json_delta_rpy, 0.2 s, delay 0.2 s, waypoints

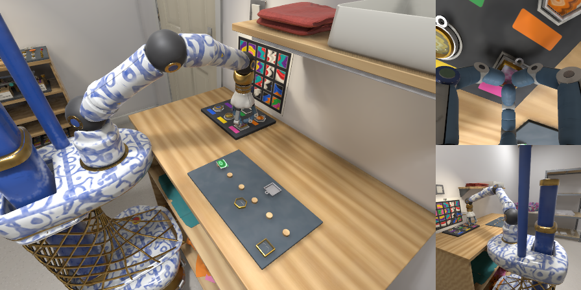R 575 -111 27, 1 0 -100, 0 -100 0, 10, tips 0 -14 130, 11 7 129, -10 6 129. Base. Camera 66 -732 556, 42 66 -63, 84 -55 -2

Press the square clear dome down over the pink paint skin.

{"arm": {"position": {"x": -0.4, "y": -0.9, "z": -17.1}, "rotation": {"roll": 0.6, "pitch": 1.2, "yaw": 0.0}, "grip": 0.04, "thumb": {"thumb_x": 0.0, "thumb_y": 1.9, "thumb_z": 1.0}, "index": {"index_x": -0.7, "index_y": -1.0, "index_z": 1.5}, "middle": {"middle_x": 0.9, "middle_y": -1.1, "middle_z": 1.3}}}
